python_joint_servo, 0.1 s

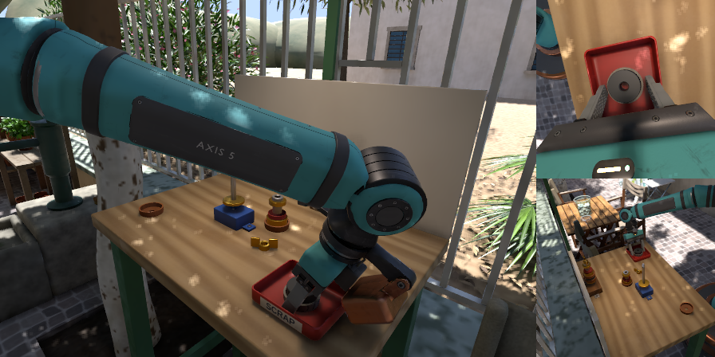R joints 25 6 104 16 89 39, 607 -181 20, -17 38 -91, 92 40 0, 67. Camera 369 -516 366, 42 84 -35, 90 -45 2
arm.servo_j([0.429, 0.104, 1.807, 0.285, 1.557, 0.677])
arm.gripper.move(0.067)

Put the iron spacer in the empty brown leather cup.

arm.servo_j([0.429, 0.100, 1.800, 0.285, 1.568, 0.681])
arm.gripper.move(0.073)
